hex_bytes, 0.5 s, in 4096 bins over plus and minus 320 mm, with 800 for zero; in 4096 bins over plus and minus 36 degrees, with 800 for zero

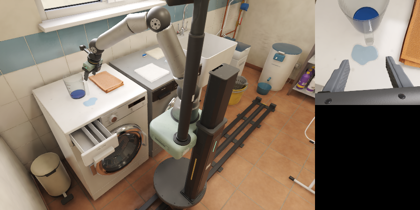R -389 601 977, -40 89 20, 44 0 90, 59. Base. Camera 1652, 1 64 77, 100 -1 0

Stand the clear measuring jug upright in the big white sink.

80F80D89580E8017E57F5800800800
